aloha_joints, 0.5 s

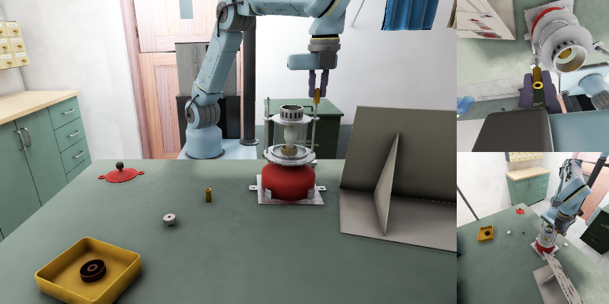R joints -42 27 -3 68 -30 102 7, 480 349 263, 0 1 -100, 0 -100 -1, 13. Torso joints 391. Base. Camera 1184 180 405, -92 -7 -39, -6 100 -3
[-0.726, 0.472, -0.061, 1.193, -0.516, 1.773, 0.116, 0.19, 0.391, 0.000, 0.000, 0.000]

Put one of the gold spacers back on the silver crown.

[-0.725, 0.473, -0.055, 1.299, -0.455, 1.628, 0.179, 0.00, 0.391, 0.000, 0.000, 0.000]
